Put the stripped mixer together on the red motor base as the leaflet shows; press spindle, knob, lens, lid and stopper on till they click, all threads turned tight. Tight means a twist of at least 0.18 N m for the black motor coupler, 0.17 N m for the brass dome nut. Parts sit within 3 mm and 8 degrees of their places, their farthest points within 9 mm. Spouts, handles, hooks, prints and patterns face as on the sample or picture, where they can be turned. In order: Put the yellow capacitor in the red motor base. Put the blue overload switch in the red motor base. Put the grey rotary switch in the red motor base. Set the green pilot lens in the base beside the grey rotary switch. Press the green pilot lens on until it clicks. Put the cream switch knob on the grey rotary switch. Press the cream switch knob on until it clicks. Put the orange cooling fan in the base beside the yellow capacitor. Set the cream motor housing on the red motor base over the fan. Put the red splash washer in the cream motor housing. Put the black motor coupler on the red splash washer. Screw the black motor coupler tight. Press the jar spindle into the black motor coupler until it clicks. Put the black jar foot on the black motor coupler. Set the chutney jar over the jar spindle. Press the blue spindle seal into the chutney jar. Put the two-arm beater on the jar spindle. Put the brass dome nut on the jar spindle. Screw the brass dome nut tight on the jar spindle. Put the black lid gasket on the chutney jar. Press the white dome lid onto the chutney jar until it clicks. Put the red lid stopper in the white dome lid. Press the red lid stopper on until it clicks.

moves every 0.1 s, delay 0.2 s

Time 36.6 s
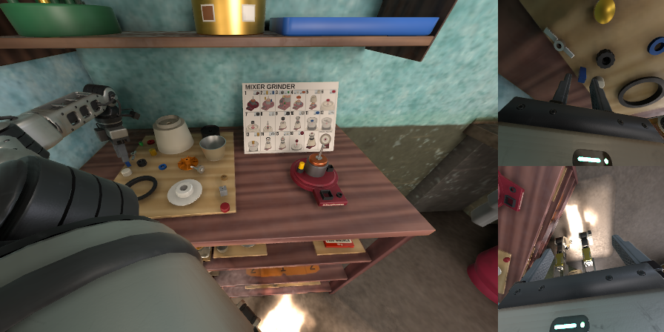C542 R584551268500600500574500433110e612506202 L385602370489599487578500437035e398545306 E542542

L500501500
hold
L500500500500500500465
hold
hold
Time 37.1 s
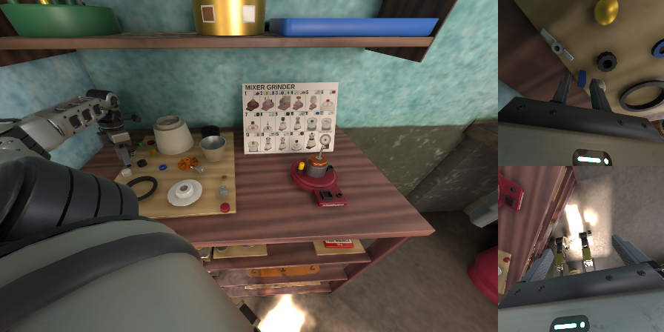C542 R584551268500600500574500433110e612507202 L385604370489599487578500437017e398545306 E542542

hold
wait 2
L500495500
L502488499500499500500
L512481496500496500500
L523478493500492500500
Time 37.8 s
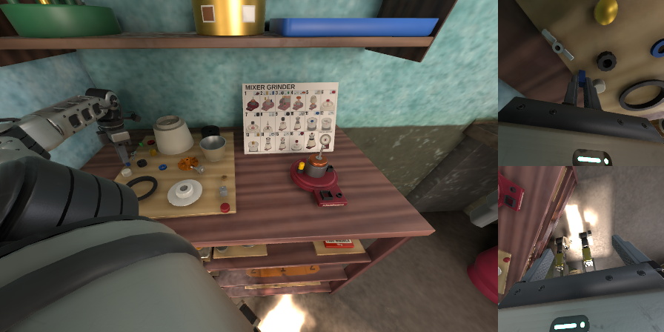C542 R584551268500600500574500433110e612507202 L385601370489599487578500437012e397545306 E542542

L537483490500487500500
L548489487500483500500e496496495
L553494485499481500500e497493497
L555496485499480499500e499491501
L556496486500480499500e500491502
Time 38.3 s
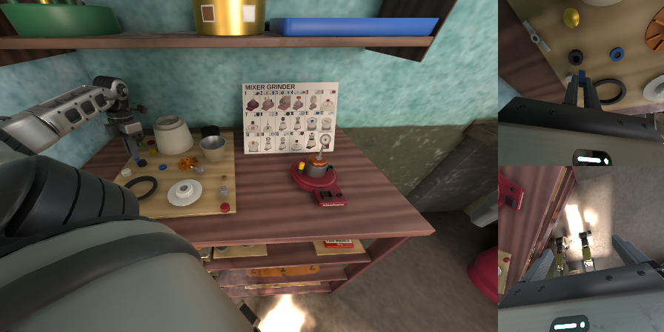C542 R584550268500600500574500433110e612506202 L405593365492599485591501458012e395544302 E542542

L556496487500480499500e502494505
L556495487499480499500e505497510
L556493488499480499500e507497513
L556492489500480499500e509497515
L556491490500480499500
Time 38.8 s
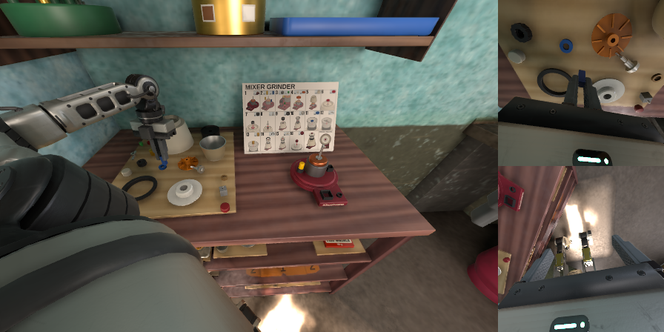C542 R584550268500600500574500433110e612506202 L435591357498599483600501493012e397541306 E542542

L556490492500480499500
L556489492499480500500
L556488493500480500500
L555487494500480500500
L555487496500480499500
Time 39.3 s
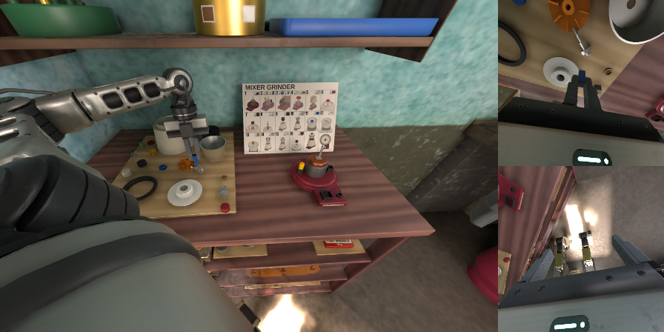C542 R584551268500600500574500433110e612506202 L464585353504599484596501529012e405536317 E542542

L556488497500480499500
L556489498500480499500
L555488499500480500500
L555488501500480500500
L556488502500480499500e541482519
